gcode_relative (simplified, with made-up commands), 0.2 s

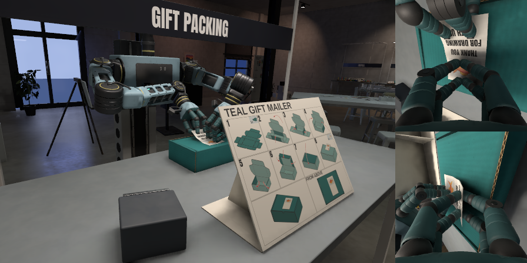R 461 -2 99, 77 0 -64, -64 -2 -77, 0, tips 19 -5 130, 19 5 130, -19 4 130, -19 -5 129. L 532 2 94, -17 -42 -89, 1 91 -42, 0, tips 18 5 131, 19 -9 130, -19 -5 130, -19 8 129. Base. Camera 1166 -608 349, -74 62 -26, 64 77 3

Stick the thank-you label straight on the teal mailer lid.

T1 G91 G1 X-0.3 Y0.3 Z0.2
T1 M100 (thumb) 0.2 -20.7 14.8
T1 M100 (index) 0.0 27.4 30.9
T1 M100 (middle) 0.0 28.9 31.5
T1 M100 (ring) 0.0 -27.1 28.1
T2 G91 G1 X-0.7 Y0.1 Z-5.0
